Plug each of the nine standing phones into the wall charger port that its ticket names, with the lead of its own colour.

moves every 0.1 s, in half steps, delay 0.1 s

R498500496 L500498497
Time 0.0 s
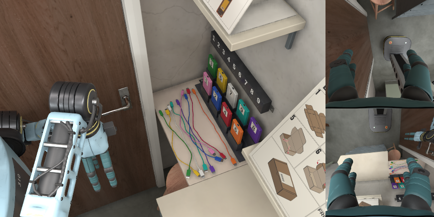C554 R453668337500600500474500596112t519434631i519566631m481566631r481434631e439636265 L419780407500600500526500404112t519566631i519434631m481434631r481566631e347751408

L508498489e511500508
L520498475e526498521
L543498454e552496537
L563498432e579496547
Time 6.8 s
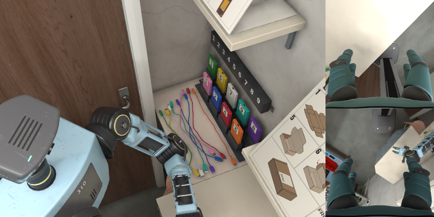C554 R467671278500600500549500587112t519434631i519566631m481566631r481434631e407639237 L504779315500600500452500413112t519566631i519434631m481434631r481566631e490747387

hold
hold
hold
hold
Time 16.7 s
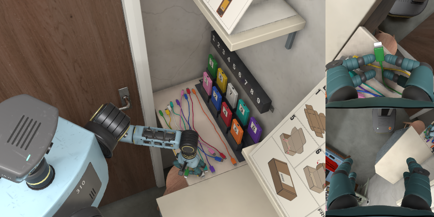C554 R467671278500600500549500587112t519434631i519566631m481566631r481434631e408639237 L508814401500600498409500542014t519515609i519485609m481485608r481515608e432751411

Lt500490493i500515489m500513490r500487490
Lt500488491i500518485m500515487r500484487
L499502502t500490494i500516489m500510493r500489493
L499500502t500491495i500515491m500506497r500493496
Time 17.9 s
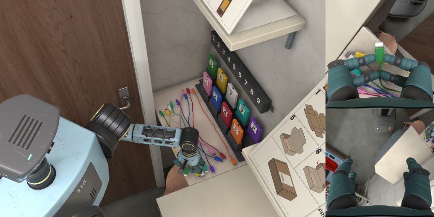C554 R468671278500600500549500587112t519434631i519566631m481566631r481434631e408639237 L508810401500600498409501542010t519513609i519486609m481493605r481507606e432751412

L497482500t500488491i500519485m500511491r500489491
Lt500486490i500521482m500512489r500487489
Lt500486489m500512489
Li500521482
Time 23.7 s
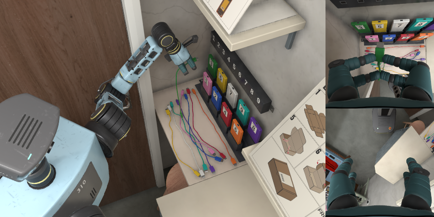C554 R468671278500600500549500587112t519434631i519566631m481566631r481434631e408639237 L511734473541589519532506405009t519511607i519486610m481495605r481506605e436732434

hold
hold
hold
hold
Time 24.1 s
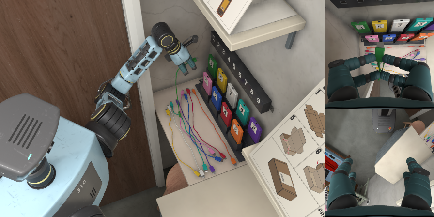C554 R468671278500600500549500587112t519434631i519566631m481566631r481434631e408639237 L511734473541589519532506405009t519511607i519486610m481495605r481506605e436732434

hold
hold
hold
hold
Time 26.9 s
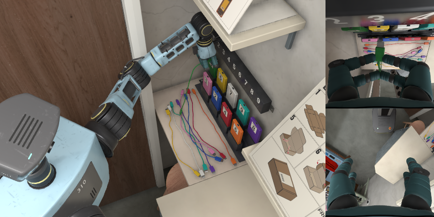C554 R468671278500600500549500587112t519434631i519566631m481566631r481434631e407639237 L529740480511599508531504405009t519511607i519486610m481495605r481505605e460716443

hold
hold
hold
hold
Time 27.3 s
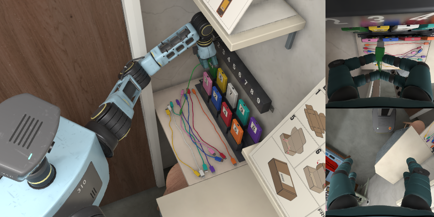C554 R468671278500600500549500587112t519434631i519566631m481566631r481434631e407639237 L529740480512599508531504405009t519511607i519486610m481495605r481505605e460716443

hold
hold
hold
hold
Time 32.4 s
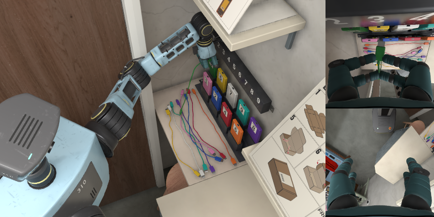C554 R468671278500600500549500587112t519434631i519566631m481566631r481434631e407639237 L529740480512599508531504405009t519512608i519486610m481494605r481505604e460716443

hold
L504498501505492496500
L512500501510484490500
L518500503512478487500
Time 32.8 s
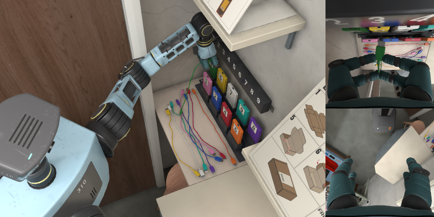C554 R468671278500600500549501587112t519434631i519566631m481566631r481434631e407639237 L530740480512599510533505406009t519512608i519486610m481494605r481505604e460716443

L520500502512476484500
L517500504508482489500
L515498503
L508498503502496497500
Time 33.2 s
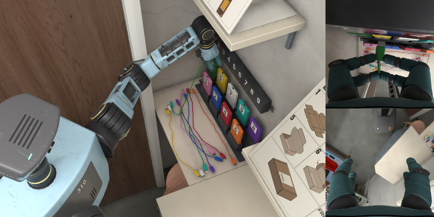C554 R468671278500600500549500587112t519434631i519566631m481566631r481434631e407639237 L533741481518597517544508411009t519512608i519486610m481494605r481505604e459718443

L504498501
L502498501
L503498502
L503498502501500498500
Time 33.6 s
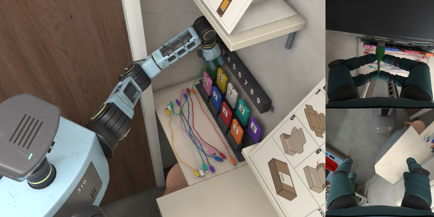C554 R468671278500600500549501587112t519434631i519566631m481566631r481434631e407639237 L535741482518597518545508411009t519512608i519486610m481494605r481505605e460717443

L506498502
L508500503501500496500
L512500504502500494500
L514500505502500494500e502494501
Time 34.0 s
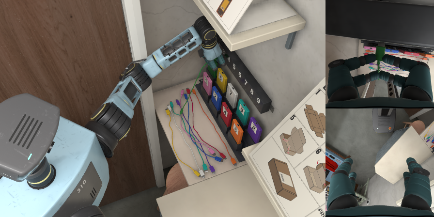C554 R468671278500600500549500587112t519434631i519566631m481566631r481434631e407639237 L536741482520596518545508411009t519512608i519487610m481494605r481505605e461717443

L518500506502500494500
L520502507502500494500
L520502507502500494500
L514502505503500495500
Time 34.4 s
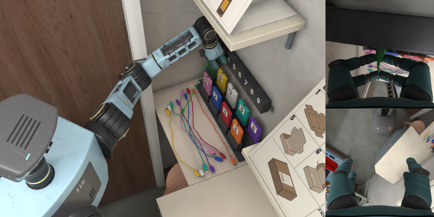C554 R467671278500600500549500587112t519434631i519566631m481566631r481434631e408639237 L538741483523595519546507411009t519512608i519487610m481494605r481505605e461716443

hold
hold
hold
hold
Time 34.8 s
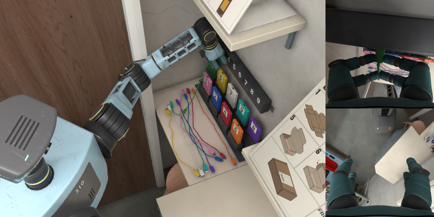C554 R467671278500600500549500587112t519434631i519566631m481566631r481434631e408639237 L539741483525595521546507412009t519511607i519487610m481494605r481505605e461717443

L500498500498502503500
L492496497497502508500t500487491i500522480r500489490
L491496496t500492494i500517486m500507494r500494495
L492496497498500506500t500500499i500505494m500496500r500504501
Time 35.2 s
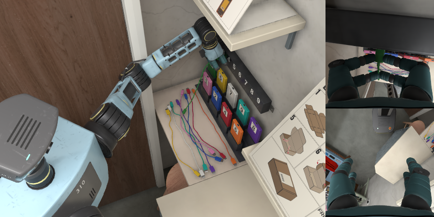C554 R468671278500600500549500587112t519434631i519566631m481566631r481434631e408639237 L538741483523595520545507411009t519511607i519486610m481494605r481505605e461717443

Lt500506501i500496498m500488503r500512504
Lt500507502i500495499m500487504r500514505
Lt500506502i500495500m500488504
Lt500503501i500497500m500495502r500505502
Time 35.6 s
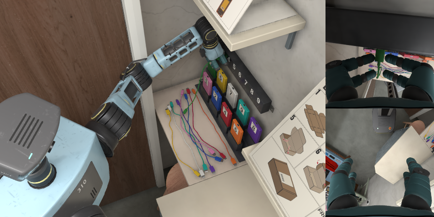C554 R468671278500600500549501587112t519434631i519566631m481566631r481434631e408639237 L538741483521596519545508411019t519518609i519483609m481484608r481516609e461717443

Li500499500r500501500
Lt500499500m500501500
L498496499
L497494498
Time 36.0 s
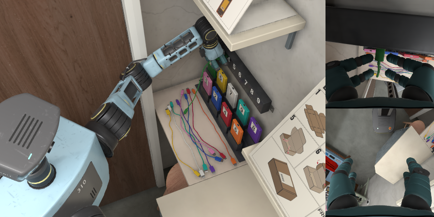C554 R468671278500600500549500587112t519434631i519566631m481566631r481434631e407639237 L538741483521596519545508411022t519519609i519481609m481481609r481519609e461716443

L495490497
L491484496t500503500i500498500m500498500r500502500
L480478493
L467474488t500502500r500502500
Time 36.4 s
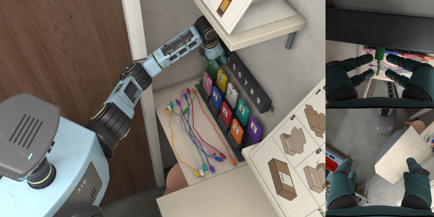C554 R468671278500600500549501587112t519434631i519566631m481566631r481434631e407639237 L537739483521596519545508411024t519520609i519480609m481480609r481519609e461716443

L445476480
L430480474
L439486479
hold
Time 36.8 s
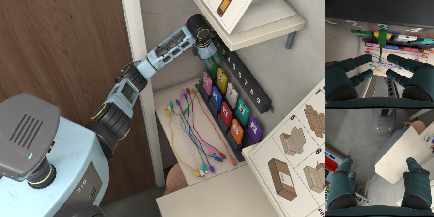C554 R468671278500600500549501587112t519434631i519566631m481566631r481434631e407639237 L529736480522596520545508411026t519521609i519479609m481479609r481521609e456719442

hold
hold
hold
hold
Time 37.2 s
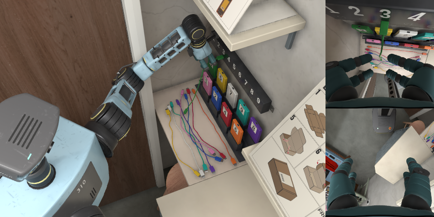C554 R468671278500600500549501587112t519434631i519566631m481566631r481434631e408639237 L526735479521596519545508411026t519521609i519479609m481479609r481521609e454721442

L480496490506524499500e474504499
L463494483513550499500e449512496
L446502476521576498500e422524486
L438514473528590495500e407534475
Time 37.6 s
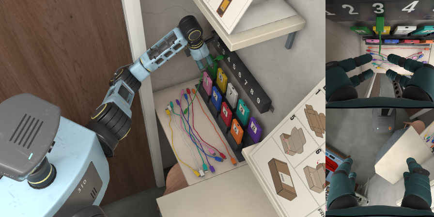C554 R468671278500600500549501587112t519434631i519566631m481566631r481434631e407639237 L524735477525595520531511406026t519521609i519479609m481479609r481521609e450722442

L438528473533598494500e398538464
L443540474538602495500e397538455
L446548476544602497500e404542446
L450552477546600498500e417550433
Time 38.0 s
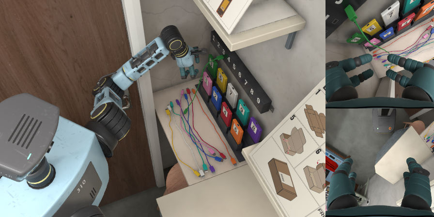C554 R468671278500600500549501587112t519434631i519566631m481566631r481434631e408639237 L515740473538590520480530407026t519521609i519479609m481479609r481521609e435727437

L454558479550598499500e422546430
L458560480553598501500
L460564481558596502500e429528427
L463566483562592503500e441532421
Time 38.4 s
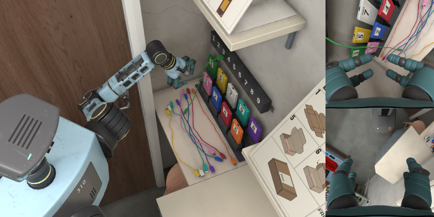C554 R468671278500600499549501587112t519434631i519566631m481566631r481434631e408639237 L508749470550584521437552442026t519521609i519479609m481479609r481521609e421734426

L466570486564590504500e447526423
L470572486567588506500e448514431
L474574489570586508500
L477574491573584511500e458498448
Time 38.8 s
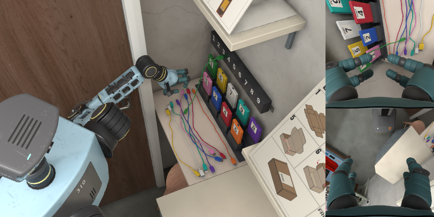C554 R468671278500600499549501587112t519434631i519566631m481566631r481434631e408639237 L503760468559577522421561500026t519521609i519479609m481479609r481521609e412738414

L482578494575580512500e474510447
L486580495577578516500e483512456
L492586497578576519500e488506469
L497590500578574522500e491498489
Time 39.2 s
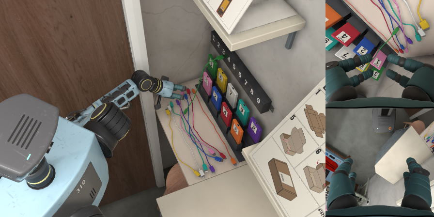C554 R468671278500600500549500587112t519434631i519566631m481566631r481434631e408639237 L501773467565572525430543557026t519521609i519479609m481479609r481521609e406739406

L507600507571564524500
L516608512560552526500
L524602515541532522500
L530588514
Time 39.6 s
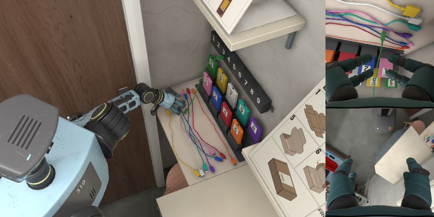C554 R468671278500600500549500587112t519434631i519566631m481566631r481434631e408639237 L502789469566570529453507588026t519521609i519479609m481479609r481521609e406740405

L530564514510506507500
L525544513
L517524507
hold
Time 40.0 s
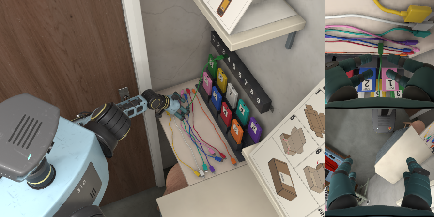C554 R468671278500600500549500587112t519434631i519566631m481566631r481434631e408639237 L507800471564570531457499590026t519521609i519479609m481479609r481521609e412743409

hold
hold
hold
L505508506498506496500e508498513
L513516512495512494500
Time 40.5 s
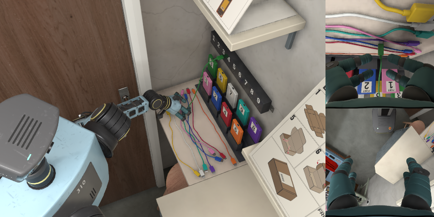C554 R468671278500600500549500587112t519434631i519566631m481566631r481434631e408639237 L508801471564570531457499590026t519521609i519479609m481479609r481521609e414744409

L521524515
L524524515t500499499i500501499m500501499r500499499
L522522511t500497499i500504498m500505498r500496498
L517516507t500499500i500501500m500501500r500499500
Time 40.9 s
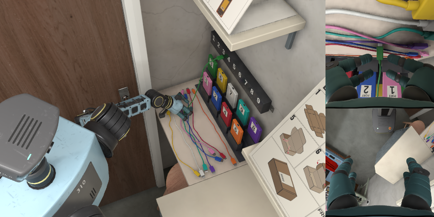C554 R468671278500600500549500587112t519434631i519566631m481566631r481434631e408639237 L511805473567569526462502593025t519521609i519479609m481480609r481520609e417743413

L509510504t500497499i500505498m500505498r500495498
Lt500500501i500500501m500500501r500500501
Li500500501
Lt500496500i500504501m500504501r500496501
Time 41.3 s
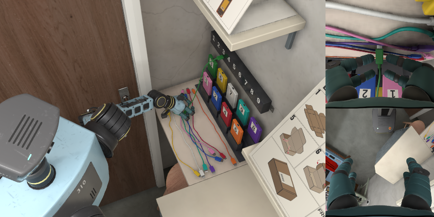C554 R468671278500600500549500587112t519434631i519566631m481566631r481434631e408639237 L513807474567569526462502592020t519519609i519482608m481483608r481518608e420744415

Lt500495500
Lt500495500i500505500m500505500r500495500
Lt500495500i500505500m500505500r500495500
Lt500495500i500505500m500505500r500495500
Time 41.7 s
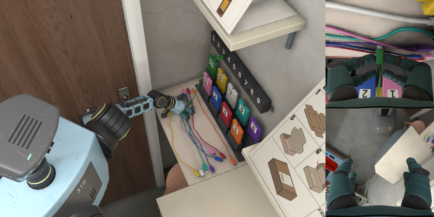C554 R468671278500600500549500587112t519434631i519566631m481566631r481434631e408639237 L513807474567569526462502592011t519514609i519486609m481487609r481513609e420744415

Lt500500499i500499500m500505500r500495500
Lt500501499i500499499m500505500r500495500
Lm500505500r500495500
Lt500497498i500505497m500503498r500498498
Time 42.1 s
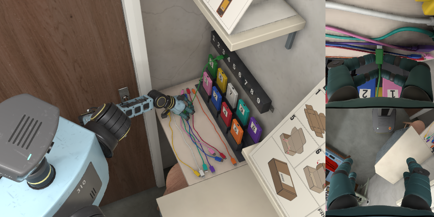C554 R468671278500600500549500587112t519434631i519566631m481566631r481434631e408639237 L513807474567569526462502592011t519513609i519486610m481493609r481508609e420744415

Lt500492495i500512492m500509492r500491492
Lt500488491i500518486m500515485r500485485
Lt500487490i500519484m500516484r500484484
hold
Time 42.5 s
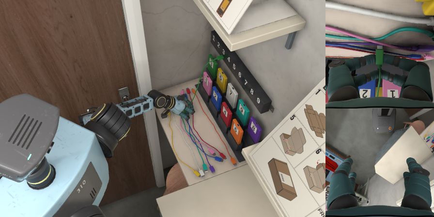C554 R468671278500600500549500587112t519434631i519566631m481566631r481434631e408639237 L513807474567569526462502592006t519511608i519489608m481495607r481505607e420744415

L498496499r500485486
L498492499
L498482499
L498472499
L498458499
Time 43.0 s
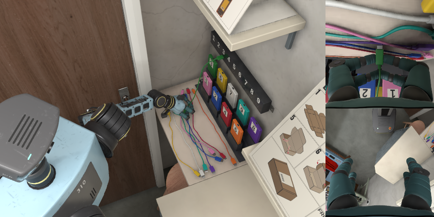C554 R468671278500600500549501587112t519434631i519566631m481566631r481434631e408639237 L513806474567569526462502592006t519511608i519489608m481495607r481505606e419744415

L498450499
L498460499
L498476499
hold
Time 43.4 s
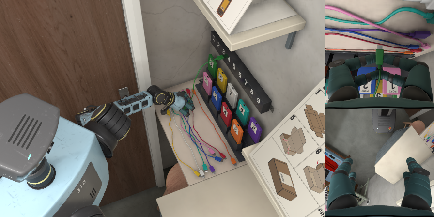C554 R468671278500600499549501587112t519434631i519566631m481566631r481434631e408639237 L513799474567570526462502592006t519511608i519489608m481495607r481505606e417742415

hold
hold
Le504508491
Le517528470
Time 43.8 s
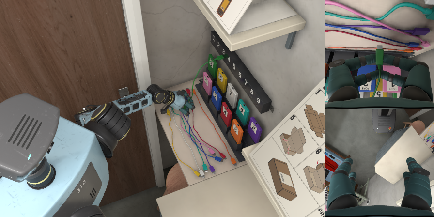C554 R468671278500600499549501587112t519434631i519566631m481566631r481434631e408639237 L513798474567569526462502592006t519511608i519489608m481495607r481505606e417742415

L500498500e533550447
Le549564432
Le562568424
Le572562424
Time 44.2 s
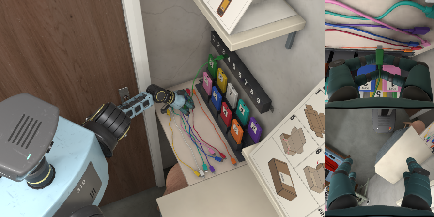C554 R468671278500600499549500587112t519434631i519566631m481566631r481434631e408639237 L513798475567569526462502593006t519511608i519489608m481495607r481505606e421748409

Le582556426
Le590546429
L497500498e576532446
Le548518468
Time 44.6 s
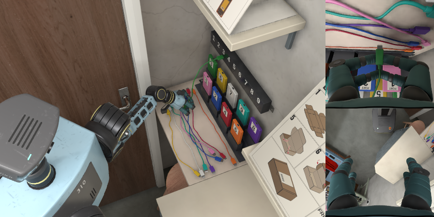C554 R468671278500600499549500587112t519434631i519566631m481566631r481434631e408639237 L513798475568569526462503593006t519511607i519489608m481495607r481505606e433757397

hold
hold
hold
hold
hold
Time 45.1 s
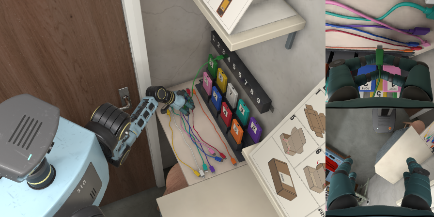C554 R468671278500600500549500587112t519434631i519566631m481566631r481434631e408639237 L513798474567569526462502592006t519511607i519489608m481495607r481505606e439759393

L502486484502500501500
L503468468505502503500
L504436449509506511500
L503406441515512520500e482498480
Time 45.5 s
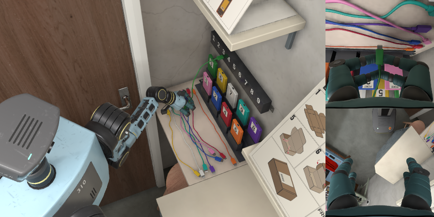C554 R468671278500600499549501587112t519434631i519566631m481566631r481434631e408639237 L514796472566570526462501593006t519511607i519489608m481495607r481505606e438760392

L496376443521518532500e483494507
L490356456527524544500e485488541
L484344474533526551500e491478585
L480338493535528554500e502466617
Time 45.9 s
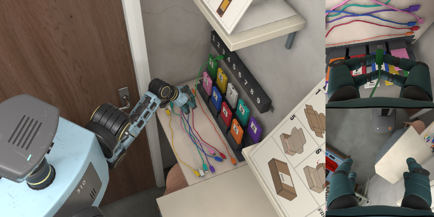C554 R468671278500600500549500587112t519434631i519566631m481566631r481434631e408639237 L513773463553579531476480595006t519511607i519489608m481495607r481505606e435758394

L480338515535528554500e517450640
L483340534532528552500e534434652
L493350561527522544500
L504364584519516531500e542402641
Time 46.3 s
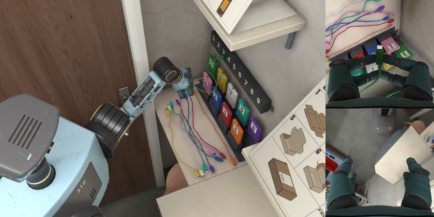C554 R468671278500600500549500587112t519434631i519566631m481566631r481434631e408639237 L510751466537585538496460592006t519511607i519489608m481495607r481505606e437753411

L525396609508504506500e545414606
L542432626495492477500
L556478628486482443500
L562512623483474414500
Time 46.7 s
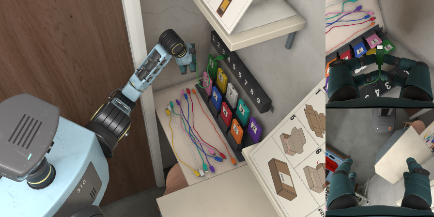C554 R468671278500600500549500587112t519434631i519566631m481566631r481434631e408639237 L515736484536585540499458591006t519511607i519489608m481495607r481505606e445739430

L567540609485468398500
L567554595488462390500
L568562583490458390500
L572564574492458394500e575552416
